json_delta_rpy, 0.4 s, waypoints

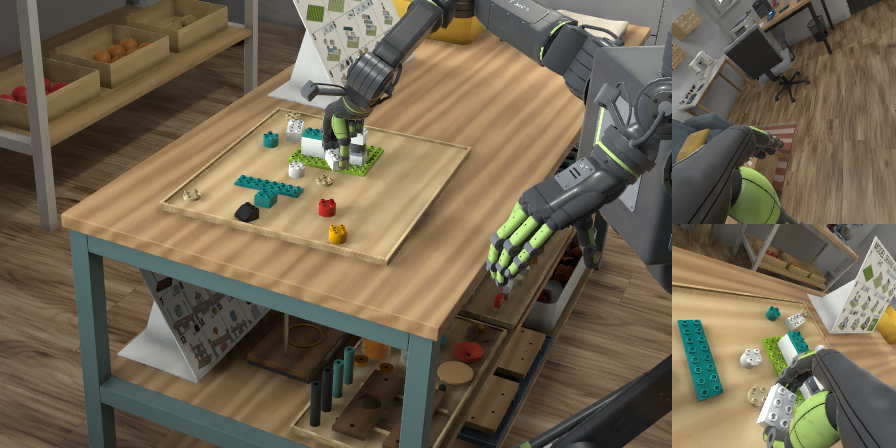R 446 -398 76, 1 0 -100, 12 -99 0, 42, tips 15 18 124, 24 75 125, 7 75 125, -11 43 56, -22 42 51. L 357 355 293, 0 0 -100, -100 0 0, 96, tips 15 12 123, 21 -106 124, 4 -106 125, -13 -107 122, -28 -104 102. Base. Camera 817 1325 912, -19 -85 -49, -98 19 4

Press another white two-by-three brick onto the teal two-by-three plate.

{"right": {"position": {"x": 7.2, "y": -67.1, "z": 12.6}, "rotation": {"roll": 0.0, "pitch": 0.1, "yaw": 28.2}, "grip": 0.28, "thumb": {"thumb_x": 2.4, "thumb_y": 30.9, "thumb_z": -9.1}, "index": {"index_x": -2.2, "index_y": -16.6, "index_z": -4.1}, "middle": {"middle_x": -0.7, "middle_y": -15.8, "middle_z": -4.9}, "ring": {"ring_x": -0.2, "ring_y": 0.2, "ring_z": -0.2}, "little": {"little_x": 0.6, "little_y": -0.4, "little_z": 0.3}}, "left": {"position": {"x": -0.3, "y": -0.5, "z": 0.0}, "rotation": {"roll": 0.1, "pitch": 0.0, "yaw": 0.0}}}
